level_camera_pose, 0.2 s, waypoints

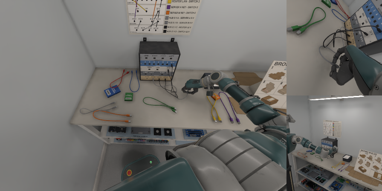R 322 598 444, 5 100 7, -89 1 45, 0, tips 18 37 106, 21 55 108, 7 45 63, -10 43 56, -22 42 51. Base. Camera 634, 0 82 57, 100 0 0
R581650361505600507411501545000t500500500i500500500m500500500r500500500l500500500 B500500500

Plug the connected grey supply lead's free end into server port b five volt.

R580654361503600509409499541000t503510495i499490493m500500501r500499500
